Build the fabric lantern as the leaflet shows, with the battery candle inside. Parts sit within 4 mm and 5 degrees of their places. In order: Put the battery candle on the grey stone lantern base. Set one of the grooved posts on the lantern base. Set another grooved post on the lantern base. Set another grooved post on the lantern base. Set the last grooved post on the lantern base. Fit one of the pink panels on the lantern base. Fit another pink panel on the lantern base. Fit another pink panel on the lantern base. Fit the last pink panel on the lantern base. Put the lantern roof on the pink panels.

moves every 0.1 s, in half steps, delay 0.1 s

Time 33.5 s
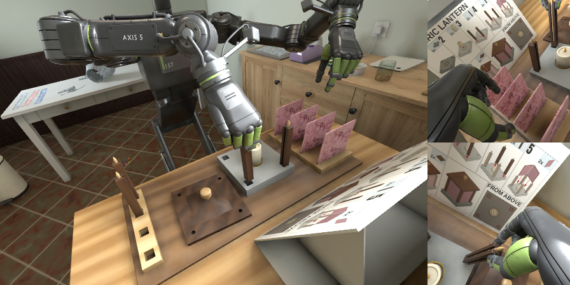C536 R507566336507598520545515412005t515530624i516556625m507545563r490543556l478542551e419513371 L569561391476597500505501600035t515488625i515419625m506457574r490460566l479461559e577549481

R498504494504510502500
R498506494
R495506496
R494504495
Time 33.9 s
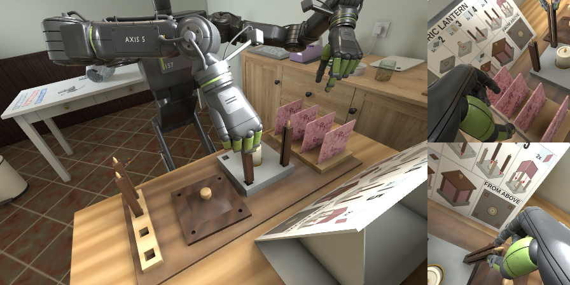C536 R507567334507597522540517410005t515530624i516556625m507545563r490543556l478542551e420514371 L569561391476597500505501600035t515488625i515419625m506457574r490460566l479461559e577549481

R494502492
R495502494
R498504501
R499504508498500501500
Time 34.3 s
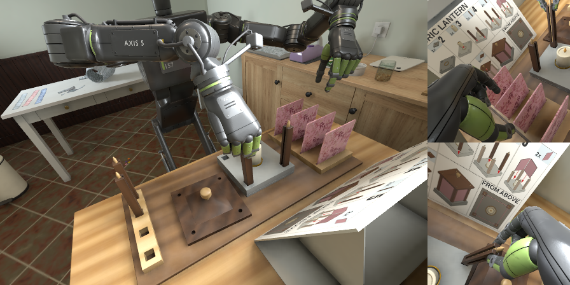C536 R506568333507597522540517410005t515530624i516556625m507545563r490543556l478542551e420515371 L569561391476597500505501600035t515488625i515419625m506457574r490460566l479461559e577549481

R499504511494500502500
R499500508
R498498504497500500500
hold
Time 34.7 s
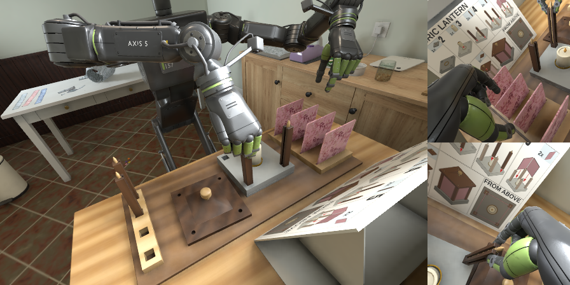C536 R507570334506598519540515410005t515530624i516556625m507545563r490543556l478542551e420514371 L569561391476597500505501600035t515488625i515419625m506457574r490460566l479461559e577549481

hold
R501500514490500503500
R506502528480500507500
R510504535478500507500
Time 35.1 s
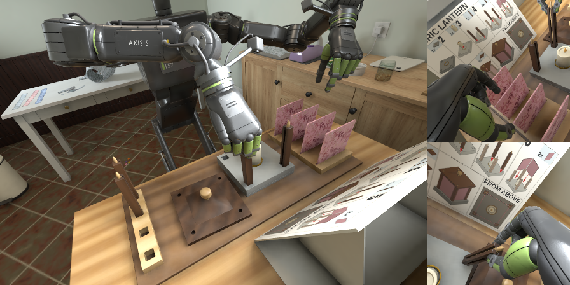C536 R507570335505599516540513409005t515530624i516556625m507545563r490543556l478542551e420513371 L569561391476597500505501600035t515488625i515419625m506457574r490460566l479461559e577549481

R507508532479500506500e520480510
R502510519486500505500
R499508508494500502500
hold
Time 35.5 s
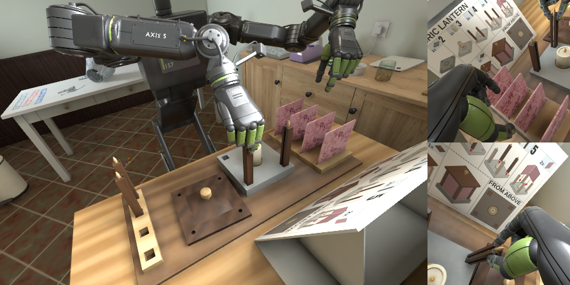C536 R509571341500600502540502408005t515530624i516556625m507545563r490543556l478542551e423509373 L569561391476597500505501600035t515488625i515419625m506457574r490460566l479461559e577549481

hold
hold
hold
R497500502t504526490i505476489
R497502502t501509498i501491497
